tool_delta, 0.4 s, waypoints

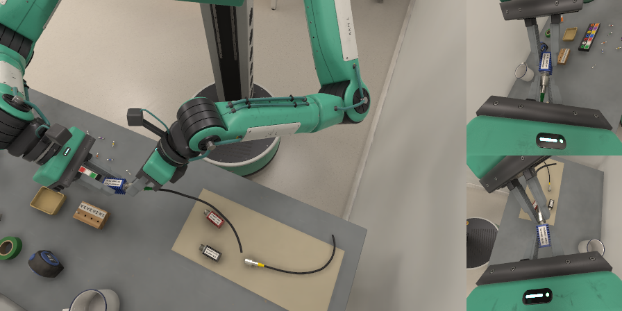R -288 520 173, 54 80 -26, -10 -25 -96, 24. L -235 524 169, -74 58 -33, 7 56 82, 17. Base. Camera 766, -6 91 40, 100 7 0

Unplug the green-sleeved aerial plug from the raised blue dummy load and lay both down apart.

R500496502461501471476 L501499501452501451483 B500500500
